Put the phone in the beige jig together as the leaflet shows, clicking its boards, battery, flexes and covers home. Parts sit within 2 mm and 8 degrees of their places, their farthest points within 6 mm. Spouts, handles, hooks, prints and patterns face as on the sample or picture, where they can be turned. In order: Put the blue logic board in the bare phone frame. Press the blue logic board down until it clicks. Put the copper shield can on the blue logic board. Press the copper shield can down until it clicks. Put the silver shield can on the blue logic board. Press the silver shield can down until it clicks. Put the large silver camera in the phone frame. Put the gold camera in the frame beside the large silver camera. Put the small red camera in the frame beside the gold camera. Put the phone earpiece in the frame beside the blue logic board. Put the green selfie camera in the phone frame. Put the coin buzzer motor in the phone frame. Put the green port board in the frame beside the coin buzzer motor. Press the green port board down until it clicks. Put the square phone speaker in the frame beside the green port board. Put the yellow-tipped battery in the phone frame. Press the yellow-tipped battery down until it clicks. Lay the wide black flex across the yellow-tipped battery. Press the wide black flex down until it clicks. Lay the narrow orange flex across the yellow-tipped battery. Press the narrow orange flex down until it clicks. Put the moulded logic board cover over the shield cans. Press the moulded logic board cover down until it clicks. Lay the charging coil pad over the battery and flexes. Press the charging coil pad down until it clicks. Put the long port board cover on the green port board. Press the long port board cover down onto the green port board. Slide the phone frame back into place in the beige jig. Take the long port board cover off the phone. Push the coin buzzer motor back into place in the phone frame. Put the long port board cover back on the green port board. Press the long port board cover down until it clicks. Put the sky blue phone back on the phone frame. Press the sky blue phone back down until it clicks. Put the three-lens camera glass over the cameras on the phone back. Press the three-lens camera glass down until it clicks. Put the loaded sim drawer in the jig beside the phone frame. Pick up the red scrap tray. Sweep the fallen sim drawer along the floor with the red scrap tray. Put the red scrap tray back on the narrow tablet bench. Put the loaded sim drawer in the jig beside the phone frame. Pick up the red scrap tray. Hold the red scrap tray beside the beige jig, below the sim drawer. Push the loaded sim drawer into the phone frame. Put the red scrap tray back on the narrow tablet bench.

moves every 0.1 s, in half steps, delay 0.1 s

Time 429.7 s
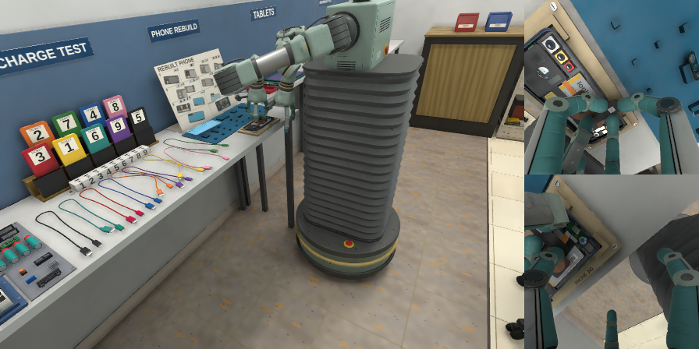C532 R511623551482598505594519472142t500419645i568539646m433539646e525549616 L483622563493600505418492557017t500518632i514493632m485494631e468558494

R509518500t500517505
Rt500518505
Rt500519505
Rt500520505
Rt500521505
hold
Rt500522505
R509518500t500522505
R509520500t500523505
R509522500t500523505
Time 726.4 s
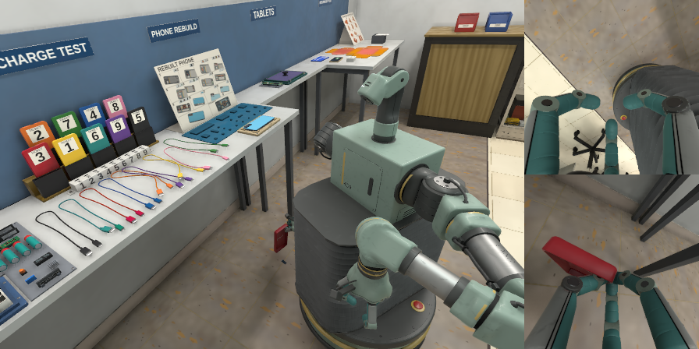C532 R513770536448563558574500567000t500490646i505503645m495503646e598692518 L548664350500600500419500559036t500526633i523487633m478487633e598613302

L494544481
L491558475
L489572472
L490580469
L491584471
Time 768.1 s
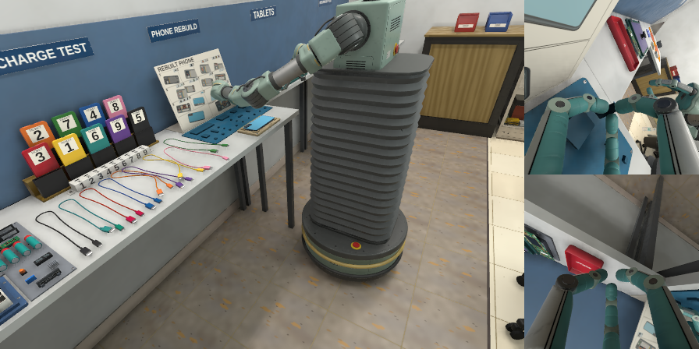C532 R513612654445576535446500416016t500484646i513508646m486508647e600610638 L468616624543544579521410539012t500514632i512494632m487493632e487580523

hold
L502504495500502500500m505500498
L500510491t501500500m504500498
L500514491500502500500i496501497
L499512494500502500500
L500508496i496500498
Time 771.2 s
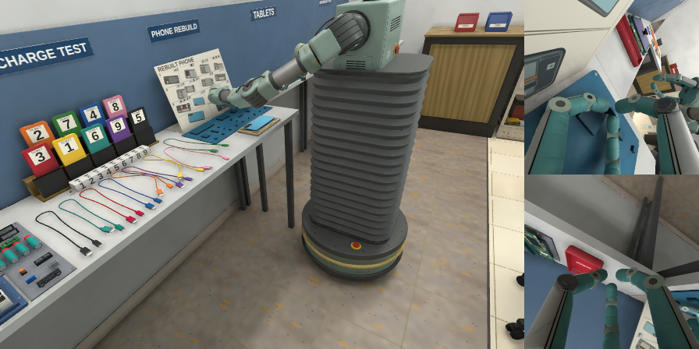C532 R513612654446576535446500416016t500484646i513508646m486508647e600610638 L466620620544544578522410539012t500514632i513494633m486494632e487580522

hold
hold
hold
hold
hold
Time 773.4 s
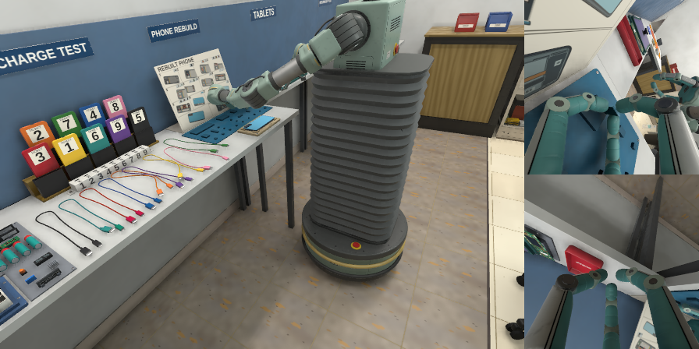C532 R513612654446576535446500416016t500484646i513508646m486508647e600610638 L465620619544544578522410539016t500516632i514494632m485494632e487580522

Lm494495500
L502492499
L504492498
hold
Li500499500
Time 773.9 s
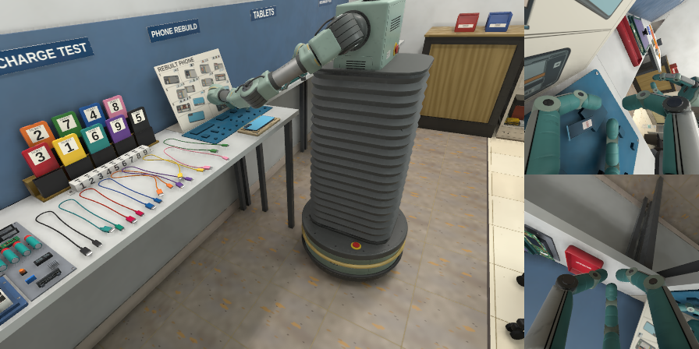C532 R513612654446576535446500416016t500484646i513508646m486508647e600610638 L465619619544544578521410539033t500525632i522488632m478489632e487580522

hold
hold
hold
hold
hold
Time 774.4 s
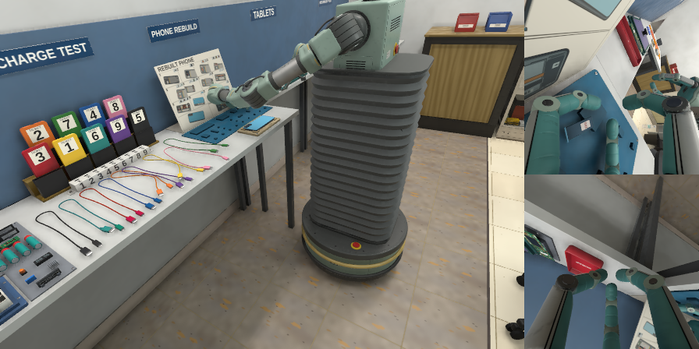C532 R513612654446576535446500416016t500484646i513508646m486508647e600610638 L465619619544544578521410539034t500525632i522488632m478488632e487580522

hold
hold
L504488498495500503500t500499500i499501500m501499500
L504480498490500508500t500497499i496502498m504501499
L503468501482500512500t500500501i499500500m500499500
L502464499474496514500t500498500i497501499m503501499
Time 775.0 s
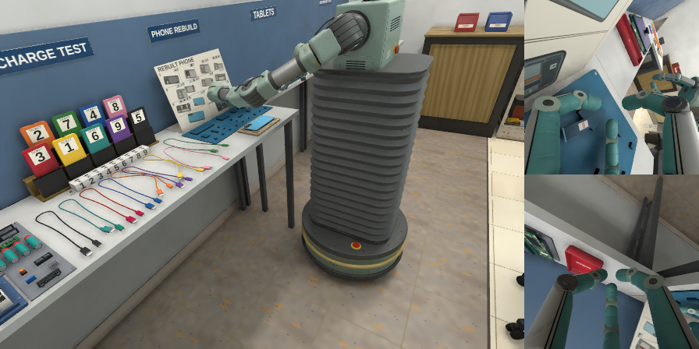C532 R513612654446576535446500416016t500484646i513508646m486508647e600610638 L465618619543547577523412541032t500524632i521488632m479488632e486579521

L504470498472486511500t500498501i498501501m502501501
L503484494474474510500t500499500i499501500m501501500
L507494492476468506500t500498499i497502499m503502499
L505494493477464504500t500500499i500501500m500501500
L505496493478464501500t500498499i497502499m503502499
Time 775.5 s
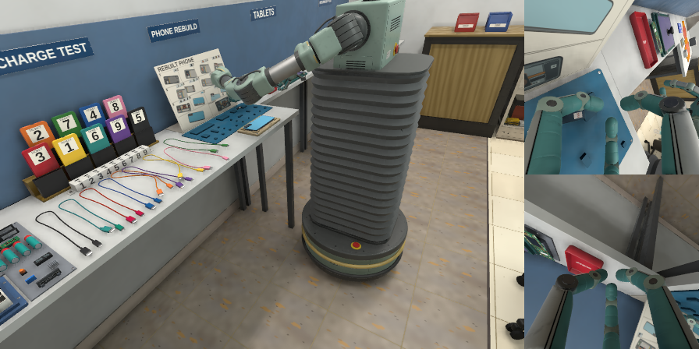C532 R513612654446576535446500416016t500484646i513508646m486508647e600610638 L465614618529566570523425561027t500522632i518489632m481489632e482573514

L504496495478464501500t500500501i500500501m500500501
L503498494477464499500t500498500i497501499m503501499
L503498494477464499500t500500501i502499501m499499501
L503496494477464496500
L503496494477464495500i502499501
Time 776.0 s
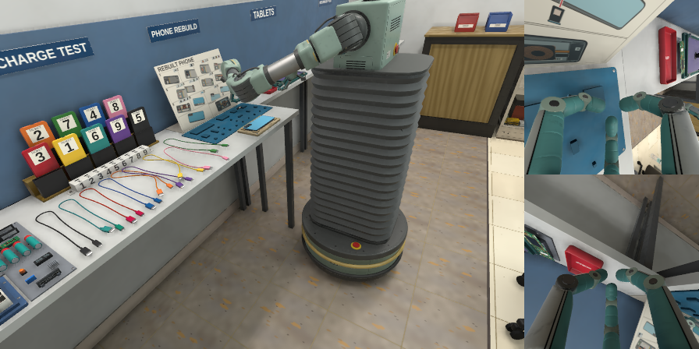C532 R513612654446576535446500416016t500484646i513508646m486508647e600610638 L465614616509578562503438578022t500520632i516491631m483490631e480570512

L502498495478464494500
L502498495478464494500
L502498495479464491500
L502498495478464489500
L500500496480464488500
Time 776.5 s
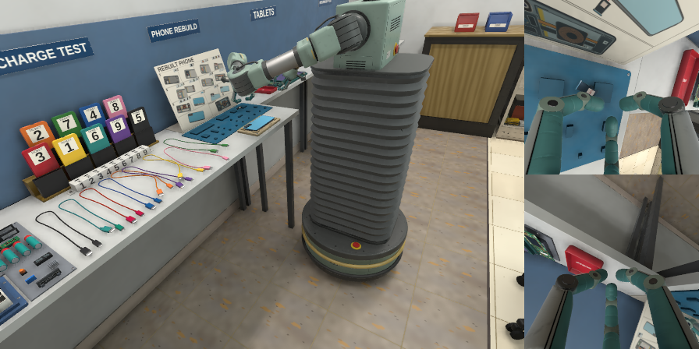C532 R513612654446576535446500416016t500484646i513508646m486508647e600610638 L465614615497588548476453585025t500521633i518490632m482490632e479565517

L498502496480464488500
L496504497481464486500
L495504498482464485500
L495504498484466484500
L495504498484466484500
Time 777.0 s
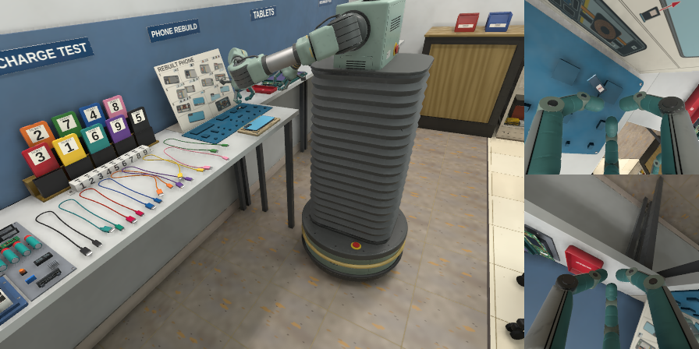C532 R513612654446576535446500416016t500484646i513508646m486508647e600610638 L464615614496594534450469581025t500521633i518490632m482490632e479561525

L494504497486464483500
L494504497487464480500
L494504497488464479500
L494504497489466481500
L494504497491466480500
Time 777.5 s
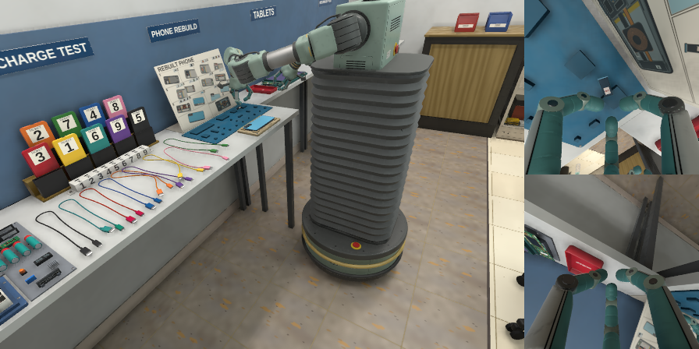C532 R513612654446576535446500416016t500484646i513508646m486508647e600610638 L462617613503598521423489563025t500521633i518490632m482490632e481559533

L494504497491466480500
L494504497494468481500
L495504496495470482500
L497502495497476486500
L498500496499484489500
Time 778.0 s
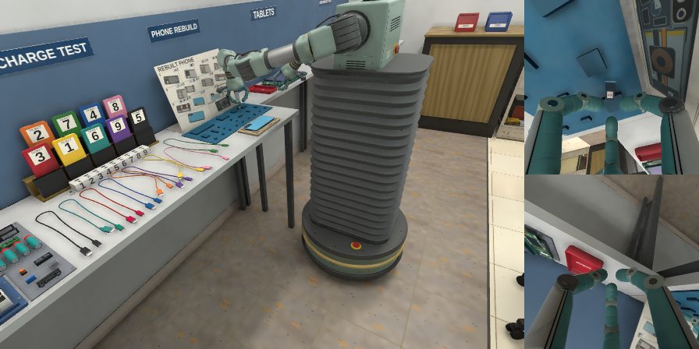C532 R513612654446576535446500416016t500484646i513508646m486508647e600610638 L460619613514597517409506541025t500521633i518490632m482490632e483558539

L501498497
hold
hold
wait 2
L501508497497500499500
L500520496
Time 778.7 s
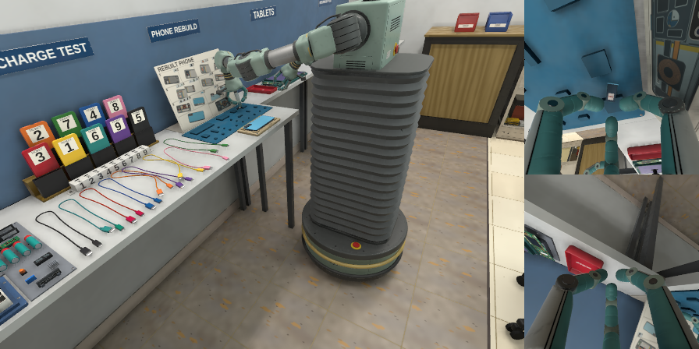C532 R513612654446576535446500416016t500484646i513508646m486508647e600610638 L460619613518597518407511534025t500521633i518490632m482490632e483558540

L501524497497502499500
L501522497
L504512498
L503504496
hold
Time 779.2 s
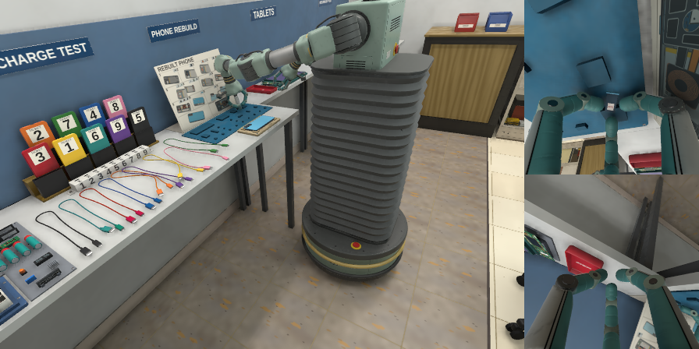C532 R513612654446576535446500416016t500484646i513508646m486508647e600610638 L459624612519597516407512535025t500521633i518490632m482490632e485560542

hold
hold
Lt500495500i496502500m504502500
hold
Lt500495500i496502500m504502500
Lt500496500i496502500m504502500
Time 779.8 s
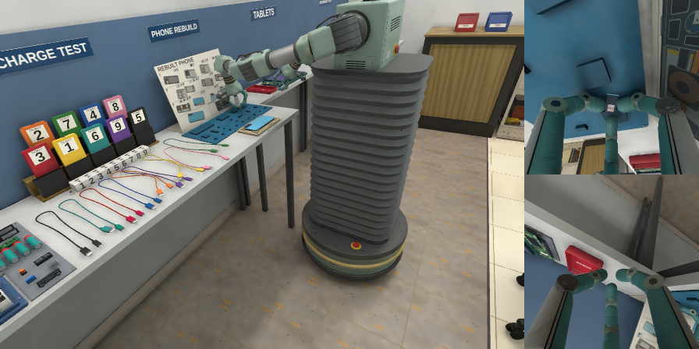C532 R513612654446576535446500416016t500484646i513508646m486508647e600610638 L459625612518597516407512535018t500516633i515491632m485491632e485560542

Lt500500499i499501500m501501500
Lt500499499i497502498m503502498
L503496496t500499498i497503497
Lt500497499i496502498m503502498
hold
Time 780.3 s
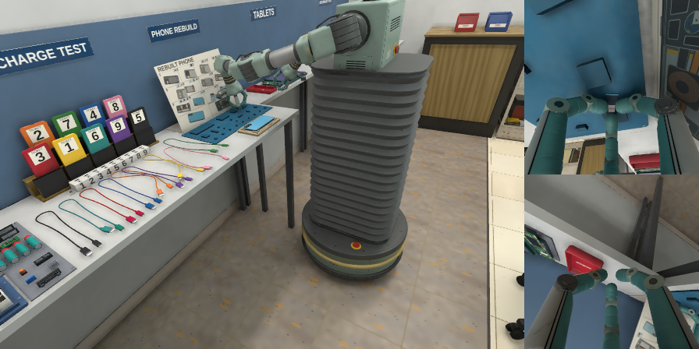C532 R513612654446576535446500416016t500484646i513508646m486508647e600610638 L459624612518597516407512535013t500515632i512493632m488493631e485560542

hold
hold
L504494498
L504492498
L502490499499500503500
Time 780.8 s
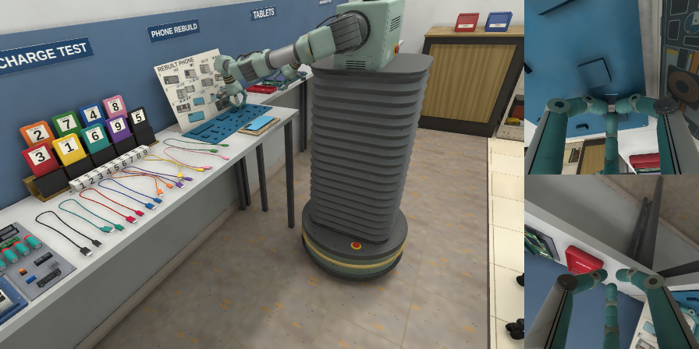C532 R513612654446576535446500416016t500484646i513508646m486508647e600610638 L459624612518597516407512535012t500514632i511492632m488493631e485560542

L502488499495500507500i498504499
L504484498491500512500
L506482499486500517500
L506480499483500519500
L504480500483500519500e511486528
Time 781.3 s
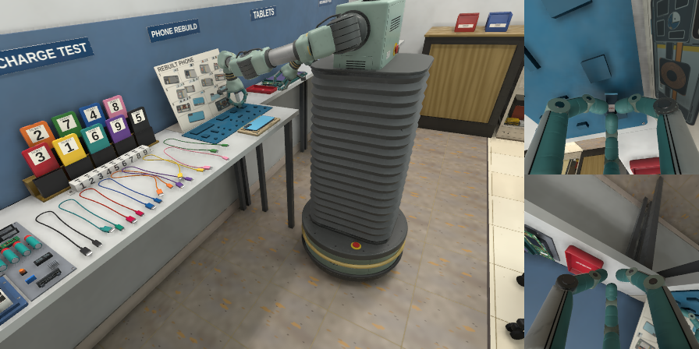C532 R513612654446576535446500416016t500484646i513508646m486508647e600610638 L459622612512599511406508534012t500514632i511492632m488493632e484557543

L504480500486500517500
L504486498491500512500
L504490498495500507500
hold
L501496497498500501500
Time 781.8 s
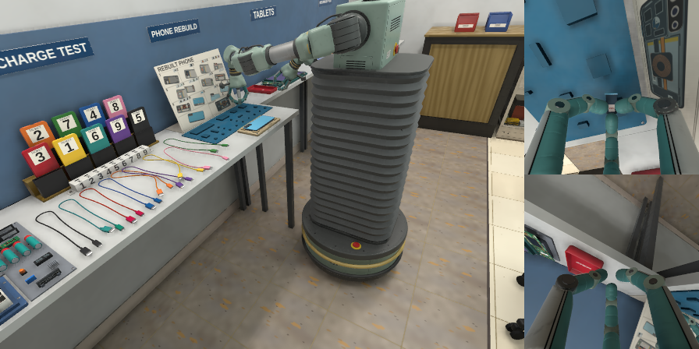C532 R513612654446576535446500416016t500484646i513508646m486508647e600610638 L459619612500600501406500534012t500514632i511492632m488493632e485555546

hold
hold
hold
L509500491500514500500i499504498
L514500483500530500500
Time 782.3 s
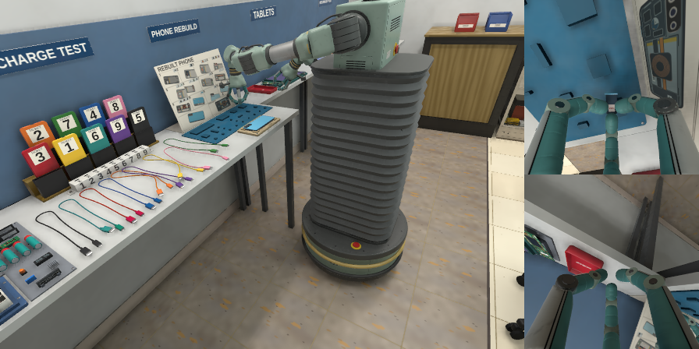C532 R513612654446576535446500416016t500484646i513508646m486508647e600610638 L459619612500600500406500534012t500514632i511492632m488493632e485554546

L519502476500548500500
L521502472502556499500
L523502471502562499500
L525502470500564500500
L525502470500564500500
